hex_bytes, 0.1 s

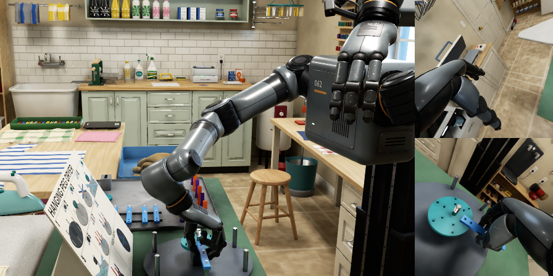R 1 533 1006, -1 100 0, 99 1 16, 16, tips 17 29 123, 25 61 125, 6 61 124, -14 42 56. L 229 126 719, 1 100 0, 47 0 88, 96, tips 17 13 122, 29 -106 123, 6 -107 125, -18 -107 121. Base. Camera 605, 0 24 97, 100 -2 0

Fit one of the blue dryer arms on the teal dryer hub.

8137F9761800800800C038007F180080781D8008008108007FF7F9821800800800800800800000800800800800800800800800800800800800800800800
